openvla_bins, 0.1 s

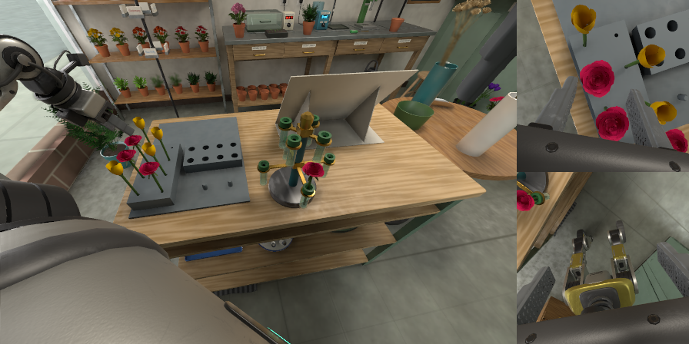R 227 -49 128, 0 67 74, 87 37 -33, 110. L -369 -117 488, 15 31 94, 94 26 -23, 53. Base. Head 30 48. Camera 485, 0 -67 -74

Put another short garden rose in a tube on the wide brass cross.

128 128 128 128 128 128 255 127 129 129 128 128 128 123 128 128 128 128 128
